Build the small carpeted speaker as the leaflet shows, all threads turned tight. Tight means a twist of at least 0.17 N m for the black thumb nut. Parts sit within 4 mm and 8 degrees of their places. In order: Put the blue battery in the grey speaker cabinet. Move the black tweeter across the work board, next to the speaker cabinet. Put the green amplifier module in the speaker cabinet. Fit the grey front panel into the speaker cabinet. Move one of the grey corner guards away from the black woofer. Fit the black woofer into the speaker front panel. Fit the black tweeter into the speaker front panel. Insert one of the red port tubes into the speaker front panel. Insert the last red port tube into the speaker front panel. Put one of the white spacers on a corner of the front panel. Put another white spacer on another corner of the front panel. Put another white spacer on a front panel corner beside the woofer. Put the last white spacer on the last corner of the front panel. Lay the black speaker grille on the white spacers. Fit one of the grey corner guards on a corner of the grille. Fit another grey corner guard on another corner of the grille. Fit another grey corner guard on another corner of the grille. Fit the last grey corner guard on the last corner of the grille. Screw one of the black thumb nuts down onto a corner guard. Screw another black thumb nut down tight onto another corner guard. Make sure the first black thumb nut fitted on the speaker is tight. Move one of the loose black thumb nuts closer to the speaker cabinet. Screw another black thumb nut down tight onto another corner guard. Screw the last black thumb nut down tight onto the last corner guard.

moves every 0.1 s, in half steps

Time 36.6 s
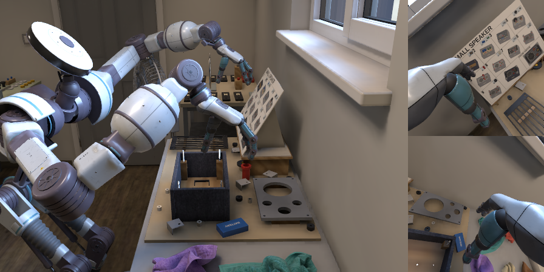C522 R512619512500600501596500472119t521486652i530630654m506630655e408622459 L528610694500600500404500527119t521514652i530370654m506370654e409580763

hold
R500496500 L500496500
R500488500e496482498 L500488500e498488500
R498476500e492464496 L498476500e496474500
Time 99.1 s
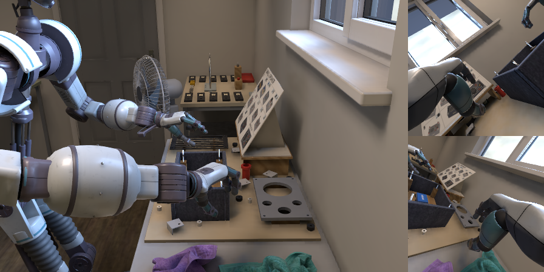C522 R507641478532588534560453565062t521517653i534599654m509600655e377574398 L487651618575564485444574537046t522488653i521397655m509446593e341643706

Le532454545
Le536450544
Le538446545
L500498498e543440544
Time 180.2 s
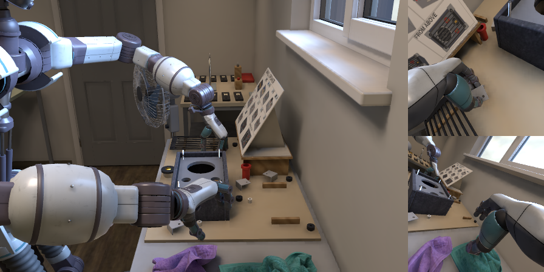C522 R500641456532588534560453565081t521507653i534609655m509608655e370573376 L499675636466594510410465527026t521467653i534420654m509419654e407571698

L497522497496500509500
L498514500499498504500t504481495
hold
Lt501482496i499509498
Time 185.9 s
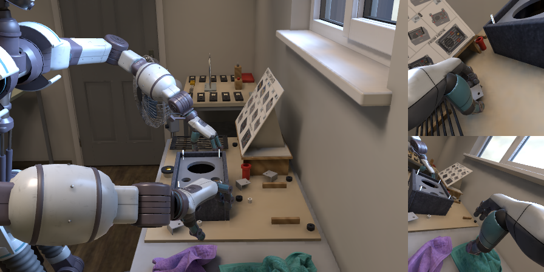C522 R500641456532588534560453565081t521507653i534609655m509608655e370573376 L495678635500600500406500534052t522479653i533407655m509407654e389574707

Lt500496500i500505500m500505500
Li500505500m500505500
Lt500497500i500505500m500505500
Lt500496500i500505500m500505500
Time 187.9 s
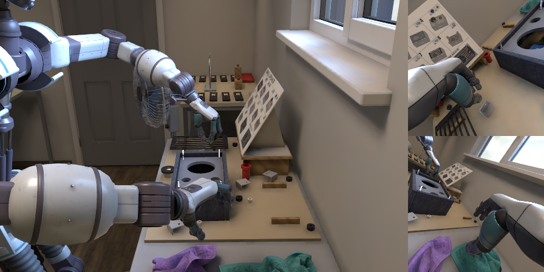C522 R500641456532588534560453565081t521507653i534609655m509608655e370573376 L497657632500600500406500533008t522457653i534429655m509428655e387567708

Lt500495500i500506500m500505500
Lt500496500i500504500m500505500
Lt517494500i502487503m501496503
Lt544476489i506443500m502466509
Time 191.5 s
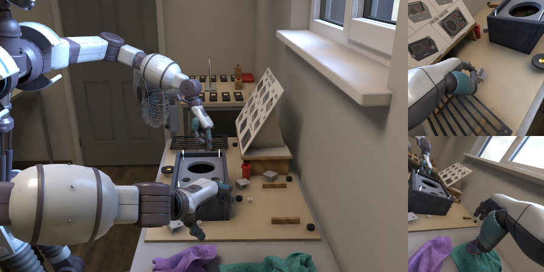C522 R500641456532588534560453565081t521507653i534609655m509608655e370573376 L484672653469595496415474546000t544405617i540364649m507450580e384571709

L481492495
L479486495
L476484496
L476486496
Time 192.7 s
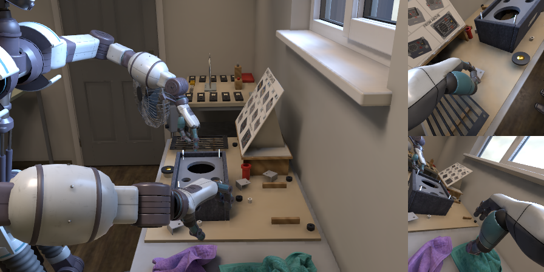C522 R500641456532588534560453565081t521507653i534609655m509608655e370573376 L469669650469595496415474546000t544405617i540364649m507450580e371568713

L488506497
L494500499
L500488500
L502476500
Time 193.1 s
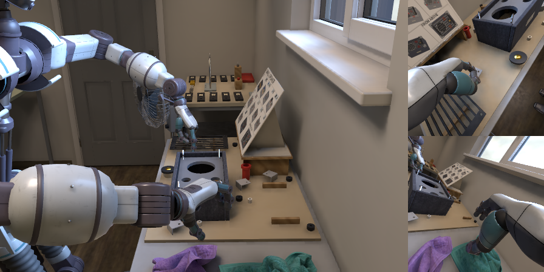C522 R500641456532588534560453565081t521507653i534609655m509608655e370573376 L467669649469595496415474546000t544405617i540364649m507450580e370568714

L502456500
L500446500
L498462500
hold
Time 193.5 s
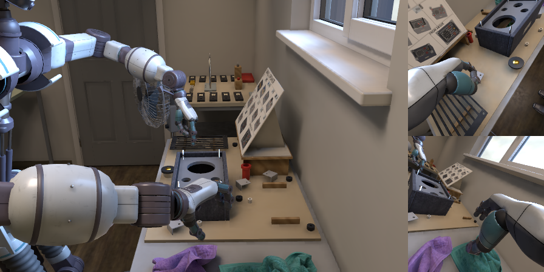C522 R500641456532588534560453565081t521507653i534609655m509608655e370573376 L467660649469595496415475546000t544405617i540364649m507450580e367566714

hold
hold
hold
hold
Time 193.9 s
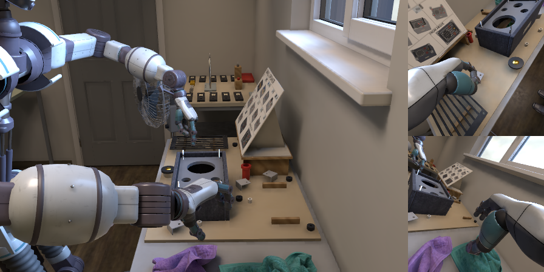C522 R500641456532588534560453565081t521507653i534609655m509608655e370573376 L467660649469595496415474546000t544405617i540364649m507450580e368567714

L500498500t500502503
Lt499517518i498502502m500501515
Lt493546534i496504503m500487548
Lt486591534i494506504m501448569
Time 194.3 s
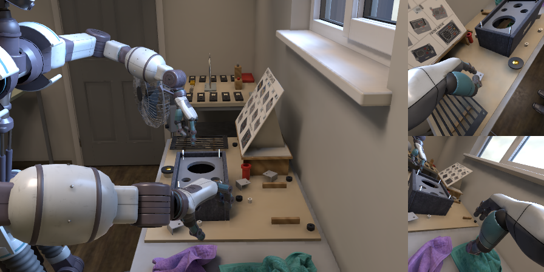C522 R500641456532588534560453565081t521507653i534609655m509608655e370573376 L467660649469595496415474546000t543422635i538365651m507452600e368566714

Lt484580520i495507503m502423554
Lt485555502i497503501m502435524
Lt490528495
Lt494517496i500499500m500488500
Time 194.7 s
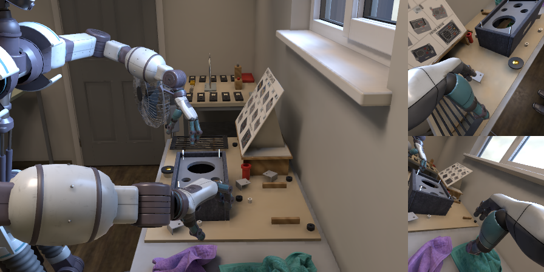C522 R500641456532588534560453565081t521507653i534609655m509608655e370573376 L467660649469595496415474546111t524504655i533371653m509375655e368566714

Lm500495500
L502500500500498500500t499498500i500505501m500502500
L508502492501492496500t499492501i500509501m500507500
L516504483500484490500t500489501i500511501m500510500e504494499
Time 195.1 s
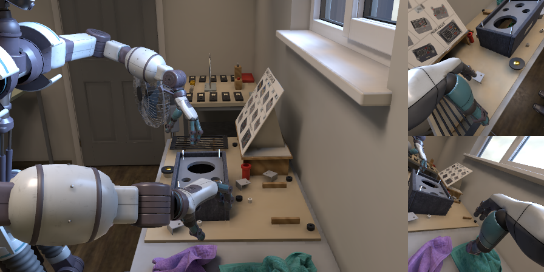C522 R500641456532588534560453565081t521507653i534609655m509608655e370573376 L468660649470595496414475544113t522508653i533376655m509374655e368567714

L520504478501478488500t500490500i500510500m500511500
L522502477501474486500t500490500i500510500m500511500
L522506477504470483500t500489500i500510500m500511500
L523506475505468481500t500489500i500510500m500511500
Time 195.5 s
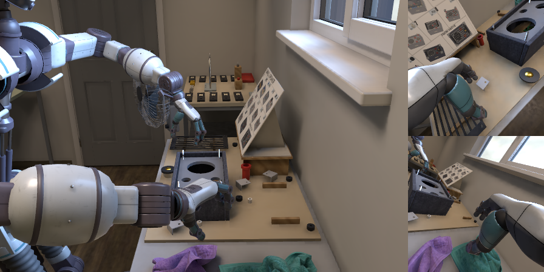C522 R500641456532588534560453565081t521507653i534609655m509608655e370573376 L473661644481598493405483526086t522495653i533389655m509388655e369566714

L523504475507466481500t500489500i500511500m500511500
L523504473508468483500t500490500i500511500m500511500
L523504473510472486500t500498500i500501500m500502500
L521506474509476488500t500502500i501500500m500501500
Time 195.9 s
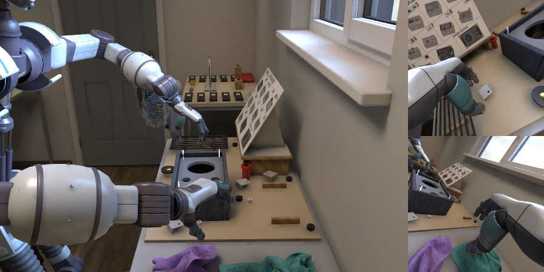C522 R500641456532588534560453565081t521507653i534609655m509608655e370573376 L479662639494600495400494503063t522484653i533401655m509400655e373568713

L519504480509480490500t499500500i500502500m500502500
L517504482508484492500t500496500i500504500
L511502488505490495500
L505500495t500493499i500503499m500504499
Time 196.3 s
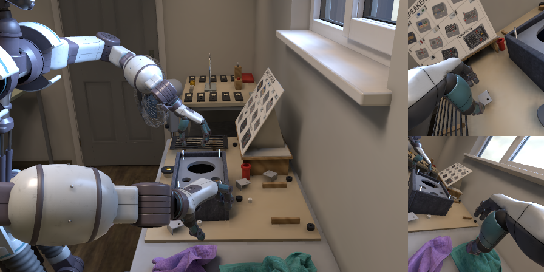C522 R500641456532588534560453565081t521507653i534609655m509608655e370573376 L482663636500600500400500491060t521483653i533402655m509402655e379571711

Lt500500499i500501500m500501500
L500500500500500500500t500501500
Lt500502500i500499500
hold
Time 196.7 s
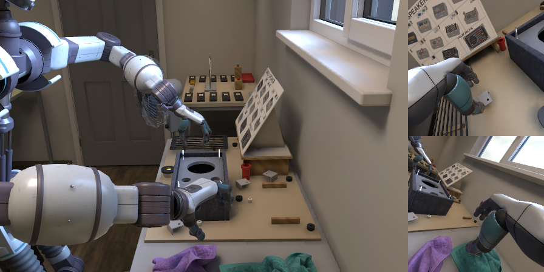C522 R500641456532588534560453565081t521507653i534609655m509608655e370573376 L483663636500600500400500491058t521482653i533403655m509403655e380571711

L500504500500498500500
L496518499500492500500
L492536498500486500500
L494548499500488500500
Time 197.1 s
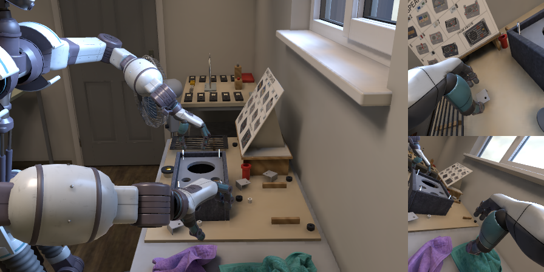C522 R500641456532588534560453565081t521507653i534609655m509608655e370573376 L482666635500600500401500485058t521481653i533403654m509403655e381573710

L498548500
L500544500e514510493
L500536500e512506495
L500522500
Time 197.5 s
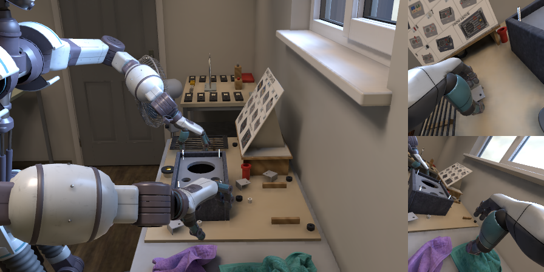C522 R500641456532588534560453565081t521507653i534609655m509608655e370573376 L482676635500600500401500483058t521481653i533403654m509403655e384575709

hold
hold
hold
Lt500498500i500501500m500502499
Lt500495500i500504500m500505499
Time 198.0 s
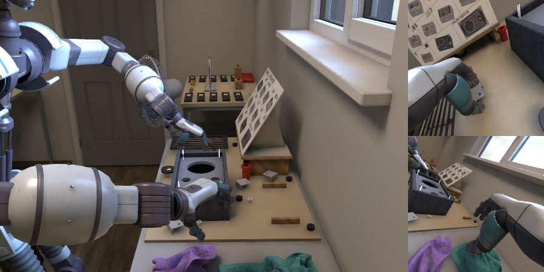C522 R500641456532588534560453565081t521507653i534609655m509608655e370573376 L482677635500600500401500483056t521481653i533403654m509404654e384576709

Li500505500m500505500
Lt500496500i500505500m500504500
Lt500496500i500504500m500504500
Li500504500m500505500
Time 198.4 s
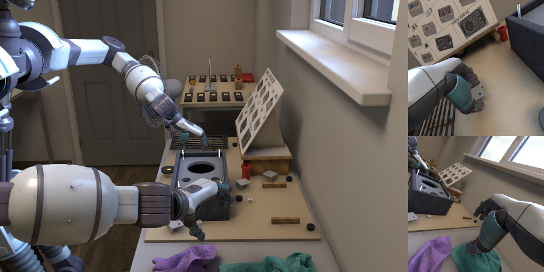C522 R500641456532588534560453565081t521507653i534609655m509608655e370573376 L482677635500600500401500483045t522475653i533410654m509410654e384576709

Lt500497500i500504500
Lt500497500i500504500m500504500
Lt500497500i500504500m500505500
Lt500501500i500501500m500499500
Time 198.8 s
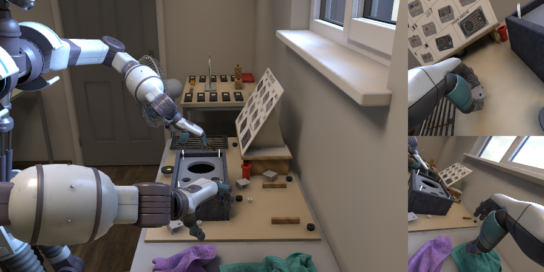C522 R500641456532588534560453565081t521507653i534609655m509608655e370573376 L482677635500600500401500483040t522474653i534414655m509414655e384576709

Lt500494499i500502499m500502499
Lt501486498i499505499m500505498
L500500500498502500500t501481496i499508498m500508497
hold
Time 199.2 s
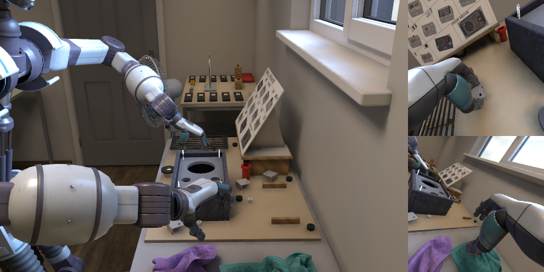C522 R500641456532588534560453565081t521507653i534609655m509608655e370573376 L482676635500600500401500484037t522471653i533414654m509415654e384576709

Lt501482496i499509498m499509497
Lm499508498
Lt501488497i500507499m500507499
Lt501490498i500505499m500505499
Lt500496500i500501500m500501500
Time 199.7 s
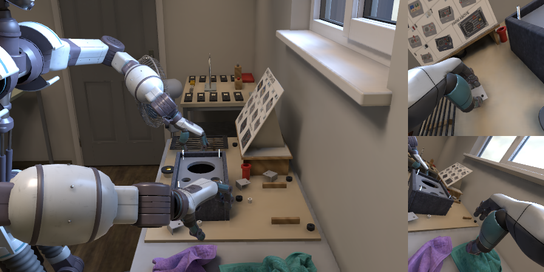C522 R500641456532588534560453565081t521507653i534609655m509608655e370573376 L482676635500600500401500484027t522466652i533419653m509419653e384575709

Lt500500499i500499500m500499500
Li500498500m500498500
Lt500501500i500498500
Lt500501500i500498500m500498500
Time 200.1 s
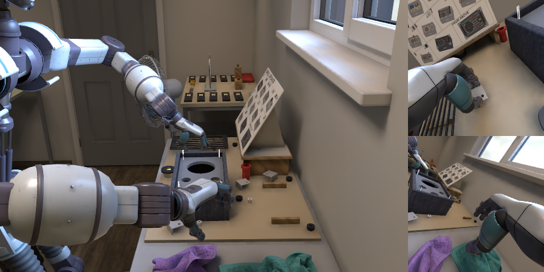C522 R500641456532588534560453565081t521507653i534609655m509608655e370573376 L482676635500600500401500484030t522467651i533416654m509417653e384576709

Lt500503501i500497500m500496500
Lt499509501i500492501m500492501
Lt499516501i500489501m500488501
Lt499517500i500490500m500490501
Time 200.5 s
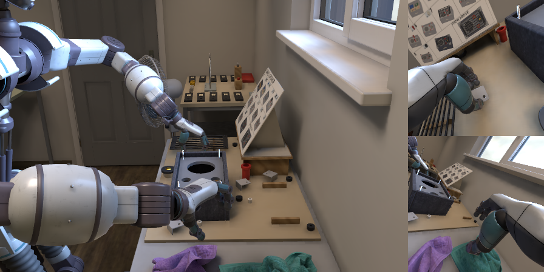C522 R500641456532588534560453565081t521507653i534609655m509608655e370573376 L482677635500600500401500484046t522475653i533409654m509409654e384576709

Lt500508500i500494500m500493501
Lt500501500i500497500
hold
hold
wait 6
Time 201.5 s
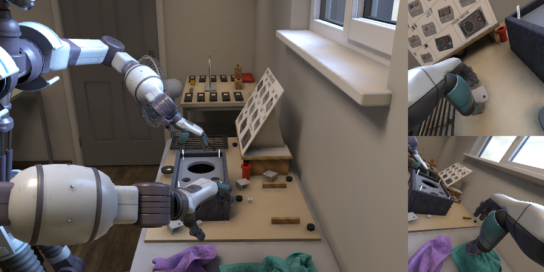C522 R500641456532588534560453565081t521507653i534609655m509608655e370573376 L482677635500600500401500484060t521482653i533402654m509402655e384576709

L500510500
L500518500
L500518500
L500512500
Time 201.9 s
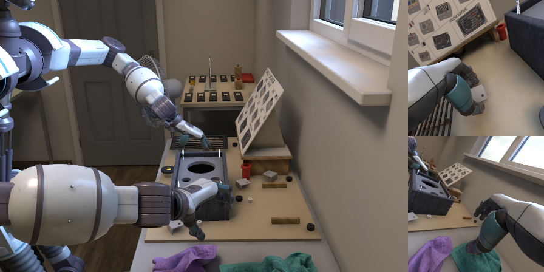C522 R500641456532588534560453565081t521507653i534609655m509608655e370573376 L482679635500600500401500484060t521482653i533402654m509402655e384577708

L500508500
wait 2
L500504500
L500508500
hold
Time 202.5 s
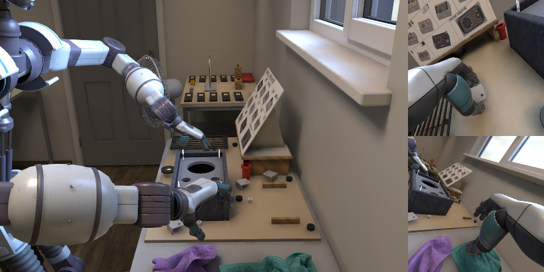C522 R500641456532588534560453565081t521507653i534609655m509608655e370573376 L482680635500600500401500484060t521483653i533402654m509402654e385577708

hold
L486492490502496500500m500499500
L476480482502492500500
L483480484
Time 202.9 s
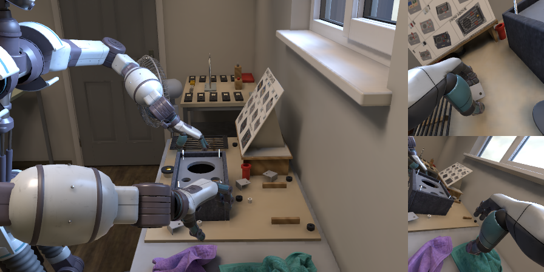C522 R500641456532588534560453565081t521507653i534609655m509608655e370573376 L479679634500600500402500481060t521482653i533402654m509401654e384577708

hold
hold
hold
hold
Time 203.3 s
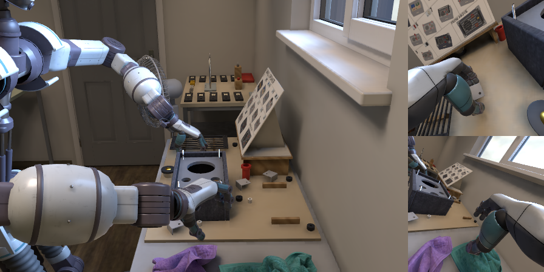C522 R500641456532588534560453565081t521507653i534609655m509608655e370573376 L479677633500600501402500480060t521482653i533402654m509401654e384577708

L500500500
Lt500496500i500503500m500503500
L498498500t500495500i500505500m500505500
hold
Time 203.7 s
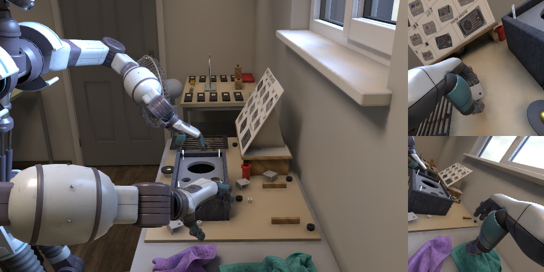C522 R500641456532588534560453565081t521507653i534609655m509608655e370573376 L478677633500600501402500480053t521479653i533406654m509405654e384577708

Lt500496500i500504500m500505500
Li500505500m500505500
Lt500497500m500505500
Lt500497500i500504500m500505500
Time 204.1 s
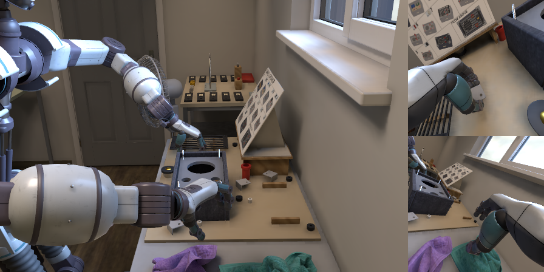C522 R500641456532588534560453565081t521507653i534609655m509608655e370573376 L478677633500600501402500480044t522475653i533411654m509411654e384577709

Lt500497500i500504500m500505500
Lt500497500i500504500m500505500
Lt500497500i500504500m500505500
Lt500496500i500504500m500505500
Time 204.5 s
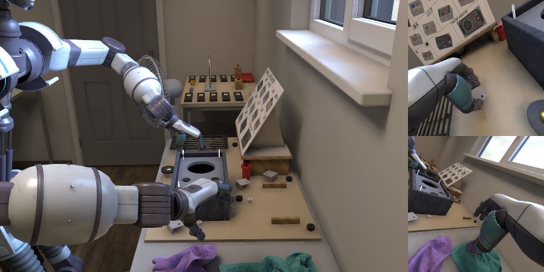C522 R500641456532588534560453565081t521507653i534609655m509608655e370573376 L478677633500600501402500480035t522472653i533416654m509417654e384577709

Li500504500m500505500
Lt500496500i500504500m500499500
L500500500t499503500i500493500m500491500
Lt499508500i500487500m500485499
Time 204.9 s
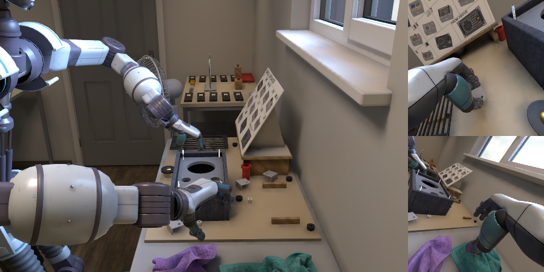C522 R500641456532588534560453565081t521507653i534609655m509608655e370573376 L478677633500600501402500480037t522471653i533415655m509413655e384577708

Lt499513500i500484500m500487500
Lt500511500m500491500
Lt500506500m500496500
Lt500501500i500499500
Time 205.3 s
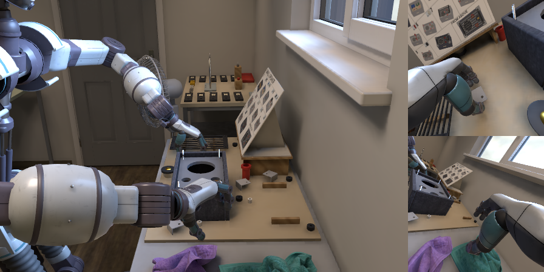C522 R500641456532588534560453565081t521507653i534609655m509608655e370573376 L479677633500600501402500480060t521482653i533402655m509401654e384577709

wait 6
L500498500
L500492500
L517484496
L545480493
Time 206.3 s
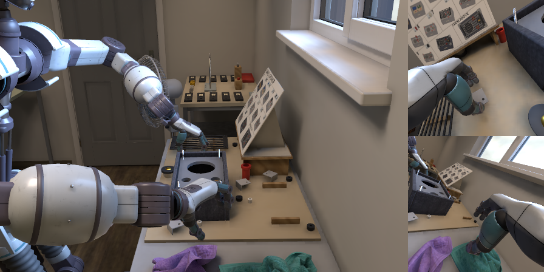C522 R500641456532588534560453565081t521507653i534609655m509608655e370573376 L481675632500600500402500480060t521482653i533402655m509401654e384577708

L554484497e536492486
L537494507e520492493
L518498517
L506500518
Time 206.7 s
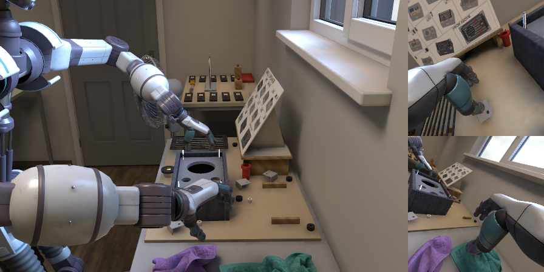C522 R500641456532588534560453565081t521507653i534609655m509608655e370573376 L488674634500600500402500480060t521482653i533402655m509401654e389576707

L506498518
L506500516
L507500514
L509500513
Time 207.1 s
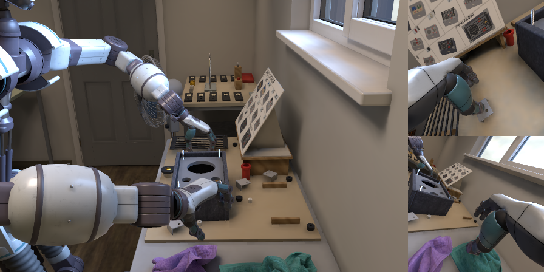C522 R500641456532588534560453565081t521507653i534609655m509608655e370573376 L489673637500600500402500480060t521482653i533402655m509401654e388575707

L507498512
L505496512
L491486502
L467476490
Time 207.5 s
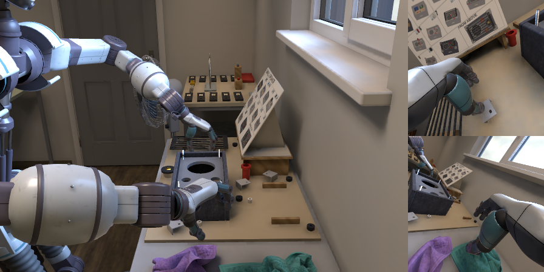C522 R500641456532588534560453565081t521507653i534609655m509608655e370573376 L489671638500600500402500480060t521482653i533402655m509401654e386575708

L451474482
L445480480
L458490485
L482496491
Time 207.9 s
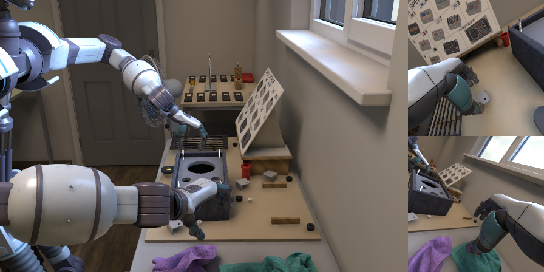C522 R500641456532588534560453565081t521507653i534609655m509608655e370573376 L479668635501600501402501480060t521482653i533402655m509401654e381573710

hold
hold
hold
hold
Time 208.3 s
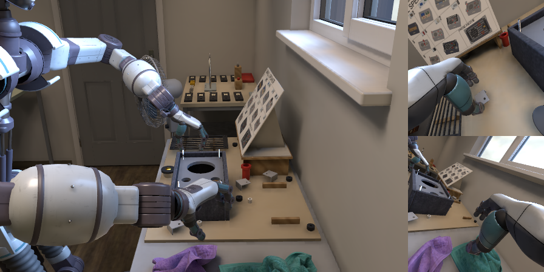C522 R500641456532588534560453565081t521507653i534609655m509608655e370573376 L479668635500600500402500480060t521482653i533402655m509401654e381573710

L495500503500488500500
L491504504498478500500
L493520502498480500500
L496538501500490500500e516512492
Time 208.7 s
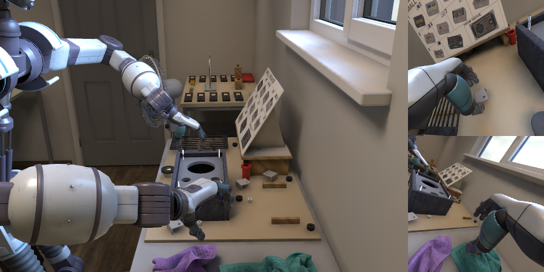C522 R500641456532588534560453565081t521507653i534609655m509608655e370573376 L478670636500600500405500469060t521482653i533402655m509401654e382575710

L498544500e518510492
L500536498
L500522500
hold
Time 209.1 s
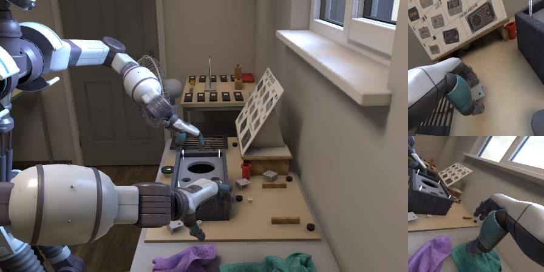C522 R500641456532588534560453565081t521507653i534609655m509608655e370573376 L478677635500600500405500468060t521482653i533402655m509401654e384577709

hold
hold
Lt500498500i500502500m500501500
Lt500495500i500505500m500505500
Lt500495500
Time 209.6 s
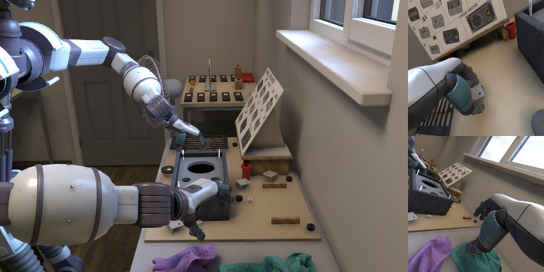C522 R500641456532588534560453565081t521507653i534609655m509608655e370573376 L478677635500600500405500468057t521481653i533404655m509403654e384577709

Lt500495500i500505500m500505500
Lt500496500i500505500m500504500
Lt500497500i500505500m500504500
Lt500497500i500505500m500504500
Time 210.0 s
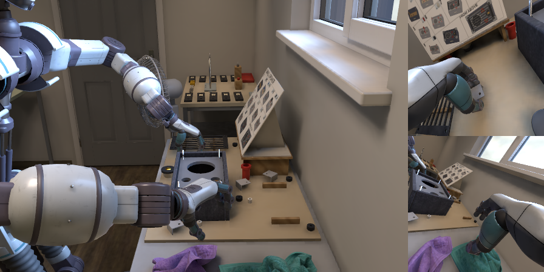C522 R500641456532588534560453565081t521507653i534609655m509608655e370573376 L478677635500600500405500468045t521475653i533410655m509409654e384577709

Lt500496500i500505500m500504500
Lt500496500i500505500m500504500
Lt500501500i500501500m500504500
Lt500496500i500502500m500501500
